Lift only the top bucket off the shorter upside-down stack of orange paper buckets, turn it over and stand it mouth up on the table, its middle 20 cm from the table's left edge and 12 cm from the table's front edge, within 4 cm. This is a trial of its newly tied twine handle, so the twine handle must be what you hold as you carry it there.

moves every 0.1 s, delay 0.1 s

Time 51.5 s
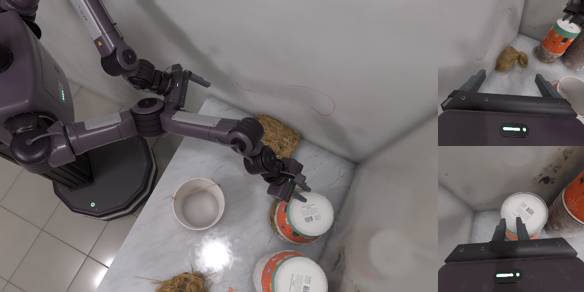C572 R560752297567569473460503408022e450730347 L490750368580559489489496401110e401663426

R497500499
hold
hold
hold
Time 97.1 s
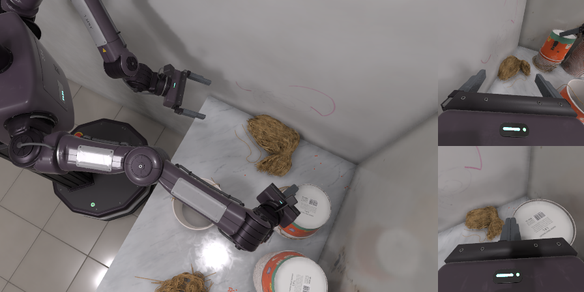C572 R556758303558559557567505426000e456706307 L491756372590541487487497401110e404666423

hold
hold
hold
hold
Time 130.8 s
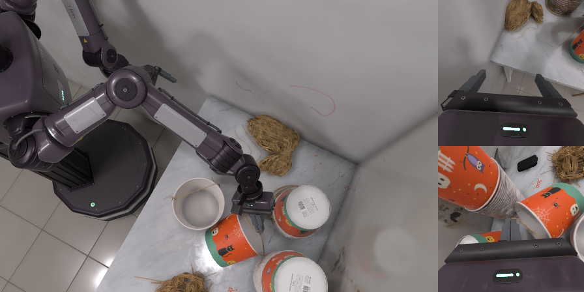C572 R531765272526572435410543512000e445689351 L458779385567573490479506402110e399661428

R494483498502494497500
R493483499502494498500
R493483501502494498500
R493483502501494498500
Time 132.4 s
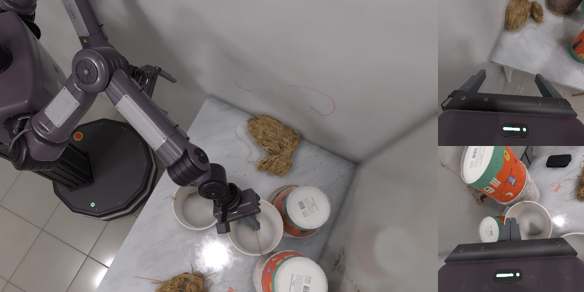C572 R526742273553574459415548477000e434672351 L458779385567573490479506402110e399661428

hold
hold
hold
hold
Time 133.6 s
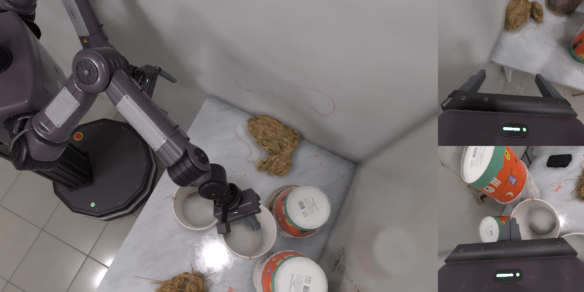C572 R526742273554574460416548477000e434672351 L458779385567573490479506402110e399661428

hold
hold
hold
hold
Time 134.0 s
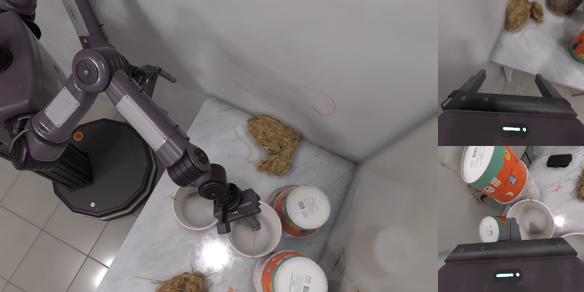C572 R526742273554574460416548477000e434672351 L458779385567573490479506402110e399661428

hold
hold
hold
hold
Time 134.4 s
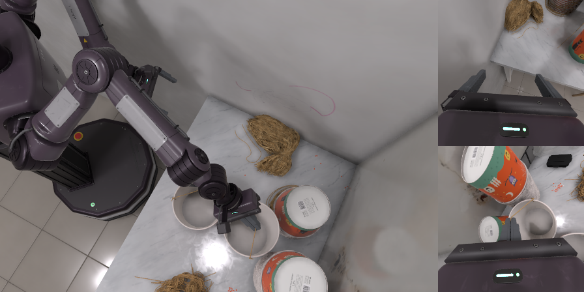C572 R526742273554574460416548477000e434672351 L458779385567573490479506402110e399661428

hold
hold
hold
hold
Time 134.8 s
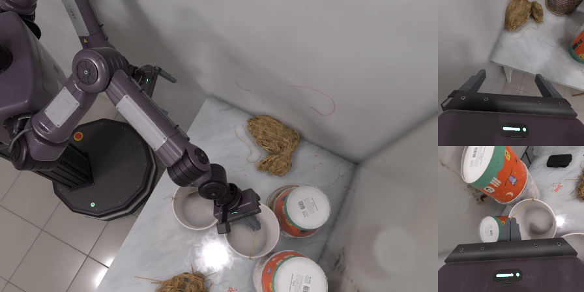C572 R526742273554574460416548477000e434672351 L458779385567573490479506402110e399661428

hold
hold
hold
hold
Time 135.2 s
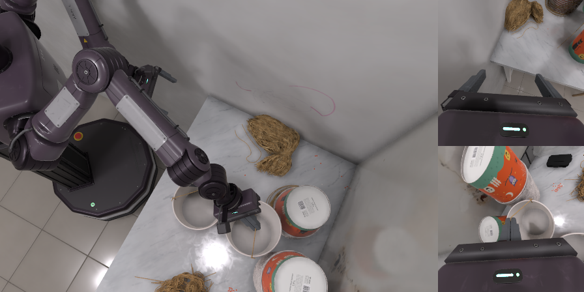C572 R526742273554574460416548477000e434672351 L458779385567573490479506402110e399661428

hold
hold
hold
hold
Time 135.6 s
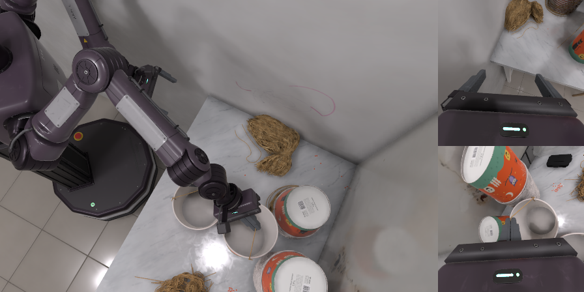C572 R526742273554574460416548477000e434672351 L458779385567573490479506402110e399661428

hold
hold
hold
hold
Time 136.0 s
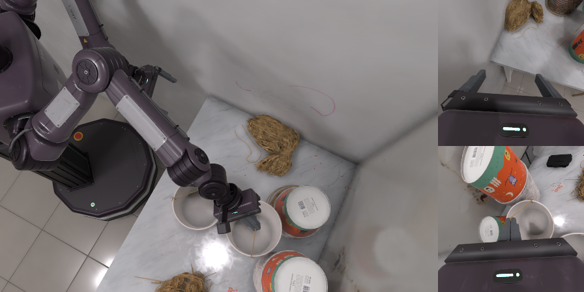C572 R526742273554574460416548477000e434672351 L458779385567573490479506402110e399661428

hold
hold
hold
hold
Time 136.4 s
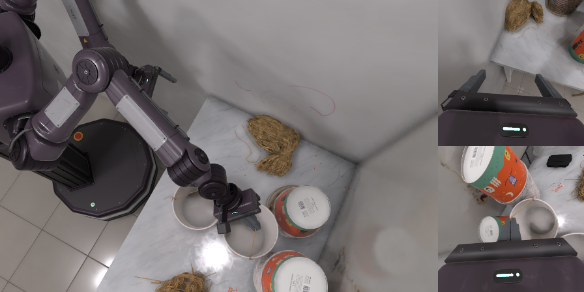C572 R526742273554574460416548477000e434672351 L458779385567573490479506402110e399661428

hold
hold
hold
hold
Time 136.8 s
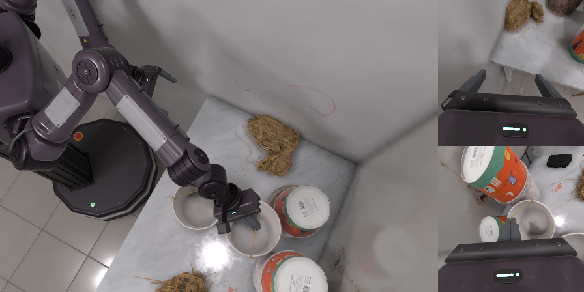C572 R526742273554574460416548477000e434672351 L458779385567573490479506402110e399661428

hold
hold
hold
hold
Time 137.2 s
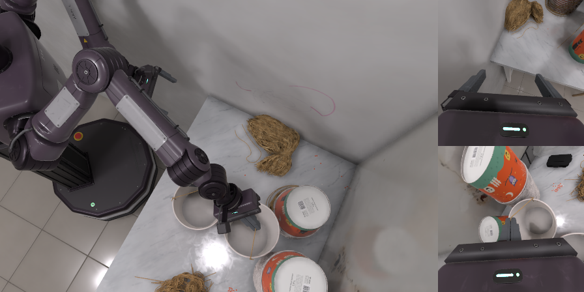C572 R526742273554574460416548477000e434672351 L458779385567573490479506402110e399661428

hold
hold
hold
hold
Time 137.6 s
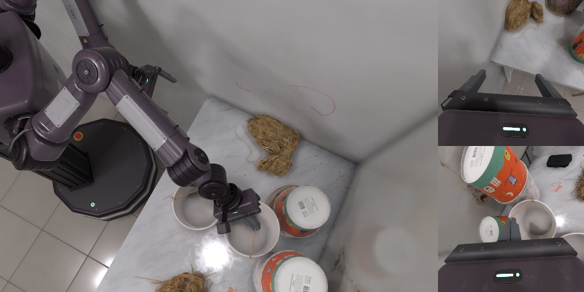C572 R526742273554574460416548477000e434672351 L458779385567573490479506402110e399661428

hold
hold
hold
hold
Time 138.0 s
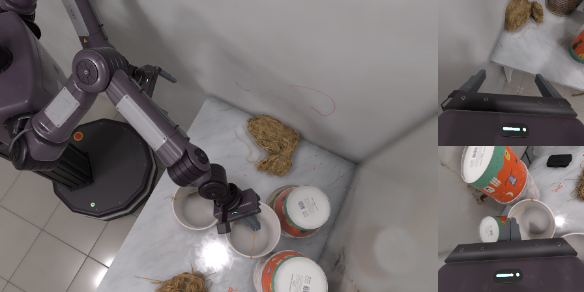C572 R526742273554574460416548477000e434672351 L458779385567573490479506402110e399661428

hold
hold
hold
hold
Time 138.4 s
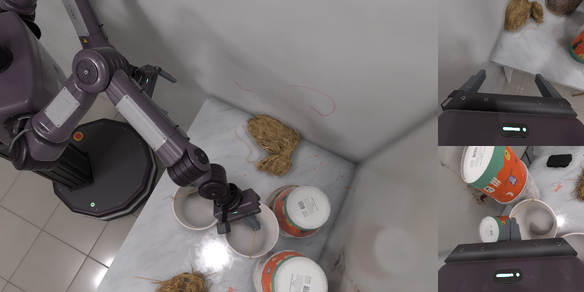C572 R526742273554574460416548477000e434672351 L458779385567573490479506402110e399661428

hold
hold
hold
hold
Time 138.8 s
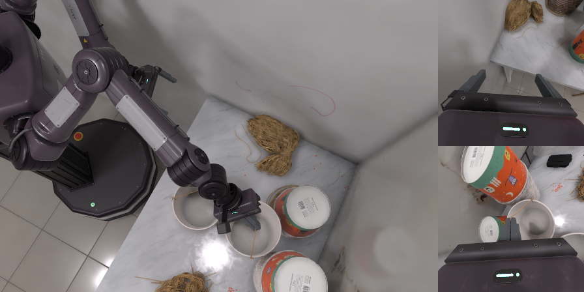C572 R526742273554574460416548477000e434672351 L458779385567573490479506402110e399661428

hold
hold
hold
hold
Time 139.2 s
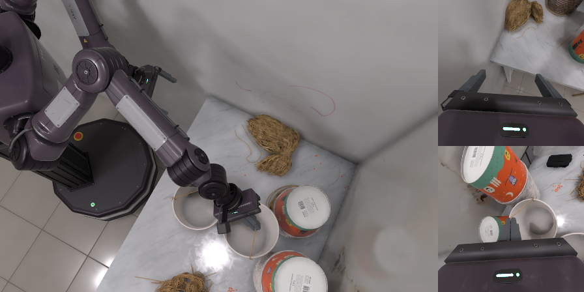C572 R526742273554574460416548477000e434672351 L458779385567573490479506402110e399661428

hold
hold
hold
hold
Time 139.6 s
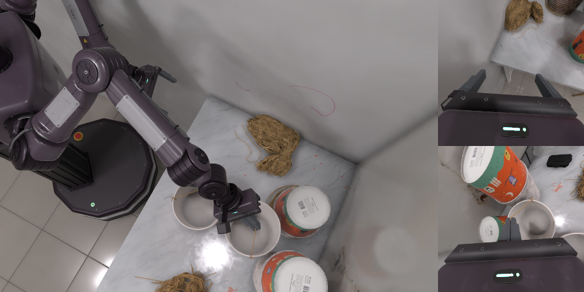C572 R526742273554574460416548477000e434672351 L458779385567573490479506402110e399661428

hold
hold
hold
hold
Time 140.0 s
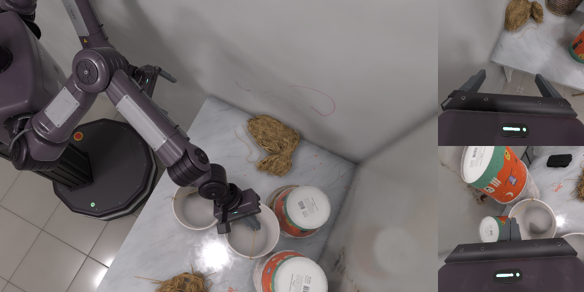C572 R526742273554574460416548477000e434672351 L458779385567573490479506402110e399661428

hold
hold
hold
hold
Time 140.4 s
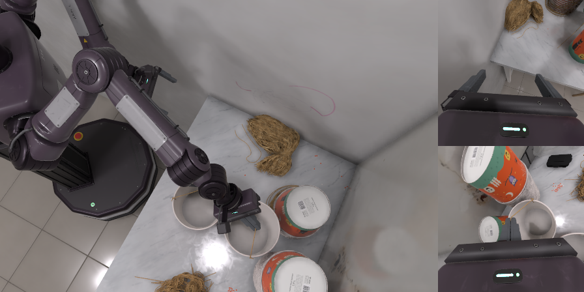C572 R526742273554574460416548477000e434672351 L458779385567573490479506402110e399661428

hold
hold
hold
hold
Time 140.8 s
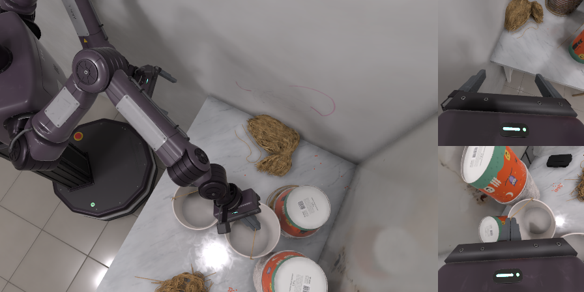C572 R526742273554574460416548477000e434672351 L458779385567573490479506402110e399661428

hold
hold
hold
hold
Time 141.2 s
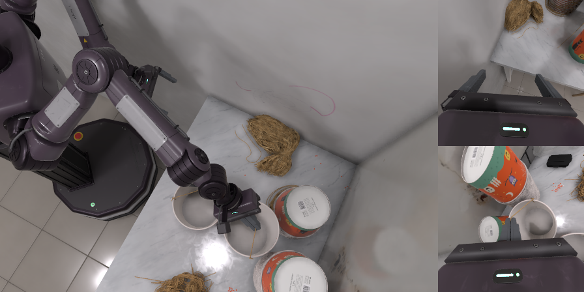C572 R526742273554574460416548477000e434672351 L458779385567573490479506402110e399661428

hold
hold
hold
hold
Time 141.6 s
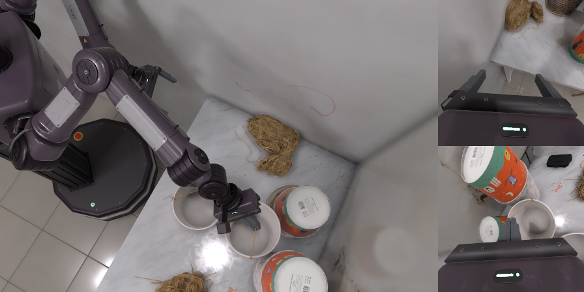C572 R526742273554574460416548477000e434672351 L458779385567573490479506402110e399661428

hold
hold
hold
hold
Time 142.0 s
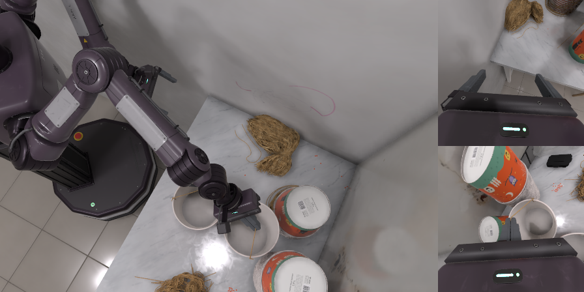C572 R526742273554574460416548477000e434672351 L458779385567573490479506402110e399661428

hold
hold
hold
hold
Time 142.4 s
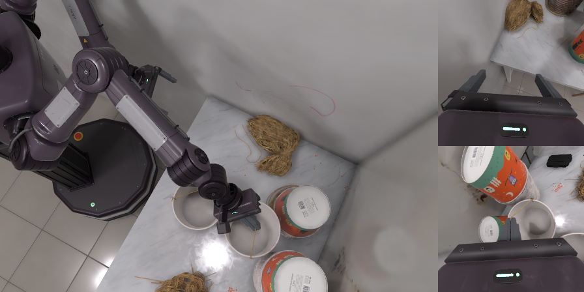C572 R526742273554574460416548477000e434672351 L458779385567573490479506402110e399661428

hold
hold
hold
hold
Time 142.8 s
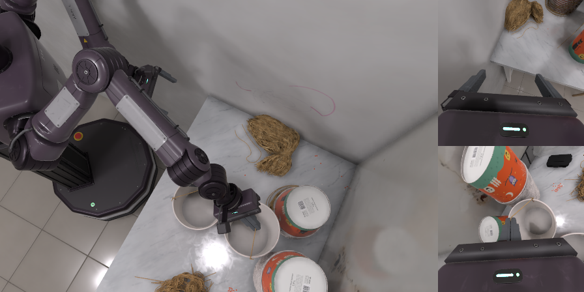C572 R526742273554574460416548477000e434672351 L458779385567573490479506402110e399661428

hold
hold
hold
hold
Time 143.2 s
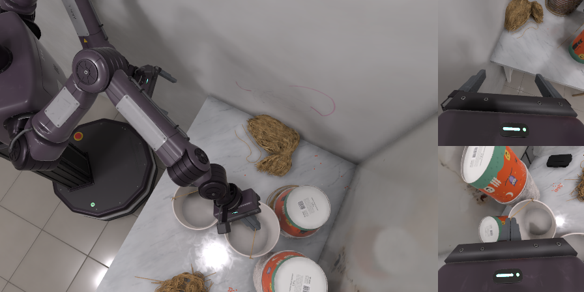C572 R526742273554574460416548477000e434672351 L458779385567573490479506402110e399661428

hold
hold
hold
hold
